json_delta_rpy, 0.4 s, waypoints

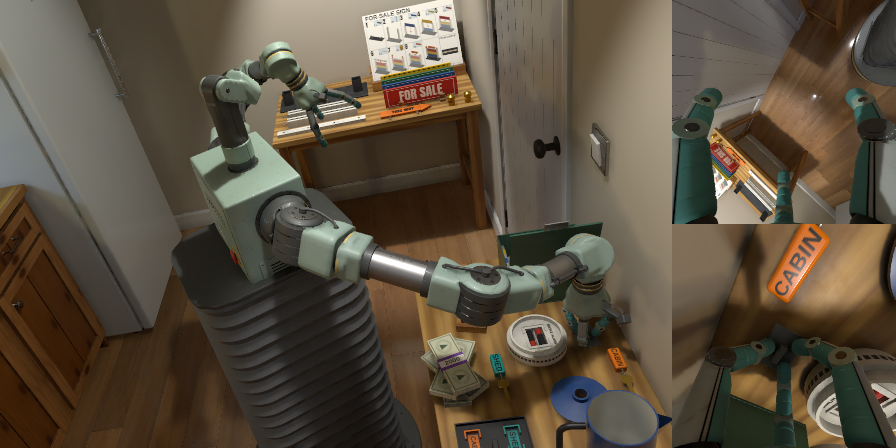R 541 -473 837, 2 2 -100, -92 40 -1, 25, tips 0 -21 146, 17 9 146, -18 10 147. L 361 299 1164, 43 -8 -90, -75 -59 -30, 142, tips 0 82 147, 71 -41 147, -71 -41 147. Base. Camera -194 -1194 1940, 25 78 -58, 88 -44 -21

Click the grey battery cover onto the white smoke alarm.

{"right": {"position": {"x": -2.7, "y": -3.1, "z": -1.8}, "rotation": {"roll": -1.5, "pitch": 1.2, "yaw": 0.2}, "grip": 0.23, "thumb": {"thumb_x": 0.0, "thumb_y": -0.4, "thumb_z": 0.2}, "index": {"index_x": 9.7, "index_y": 5.3, "index_z": 3.5}, "middle": {"middle_x": -0.6, "middle_y": -0.1, "middle_z": 0.0}}, "left": {"position": {"x": 0.5, "y": -0.6, "z": 0.0}, "rotation": {"roll": 0.1, "pitch": 0.0, "yaw": 0.0}}}
